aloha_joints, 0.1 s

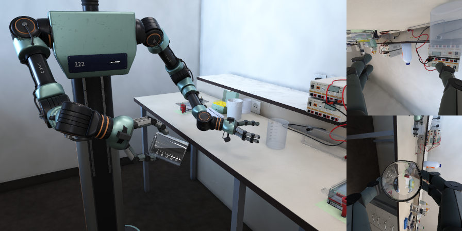R joints 35 -11 72 55 -96 -77, 579 55 1157, -3 90 -44, -6 44 90, 63, tips 0 -45 146, 12 35 147, -12 36 147. L joints -35 40 98 114 57 -157, 369 613 1020, 65 76 -11, -74 65 14, 121, tips 0 70 146, 12 -68 147, -12 -68 146. Torso joints 891. Camera 1237 -207 1468, -86 41 -31, 43 90 -1
[-0.618, 0.697, 1.705, 1.994, 0.990, -2.741, 0.96, 0.000, 0.070, 0.146, 0.012, -0.068, 0.147, -0.012, -0.068, 0.146, 0.608, -0.184, 1.251, 0.967, -1.676, -1.345, 0.50, 0.000, -0.045, 0.146, 0.012, 0.035, 0.147, -0.012, 0.036, 0.147, 0.891]

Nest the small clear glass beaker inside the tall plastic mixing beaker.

[-0.680, 0.839, 1.701, 2.247, 1.061, -2.657, 0.96, 0.000, 0.070, 0.146, 0.012, -0.069, 0.147, -0.012, -0.068, 0.147, 0.608, -0.183, 1.252, 0.968, -1.676, -1.345, 0.38, 0.000, -0.033, 0.145, 0.012, 0.025, 0.146, -0.012, 0.026, 0.145, 0.891]
